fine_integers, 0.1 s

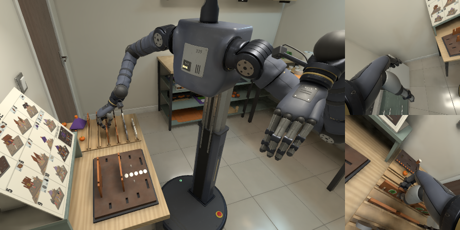R 384 -368 88, -1 0 -100, 92 -40 -1, 2, tips 15 37 124, 23 55 125, 6 54 125, -10 41 57, -21 40 53. L 288 426 448, 0 0 -100, -100 0 0, 96, tips 15 12 123, 21 -106 124, 4 -106 125, -13 -107 122, -28 -104 102. Base. Camera 720 514 731, -58 -61 -54, -73 68 3
38404,-36810,8847,-26260,-17187,86,245,1501,3709,12448,2303,5459,12541,602,5448,12547,-958,4110,5749,-2107,3951,5254,28807,42578,44767,22207,-22211,-2,9600,1503,1198,12309,2111,-10566,12424,400,-10620,12530,-1256,-10690,12154,-2816,-10437,10222,0,0,0

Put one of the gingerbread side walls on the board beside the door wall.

38958,-35462,12238,-25487,-18318,89,0,1630,5003,12035,2230,4878,12311,596,4838,12276,-968,4143,5689,-2107,4051,5154,28794,42627,44754,22204,-22215,0,9600,1503,1198,12309,2111,-10566,12424,400,-10620,12530,-1256,-10690,12154,-2816,-10437,10222,0,-2,-3
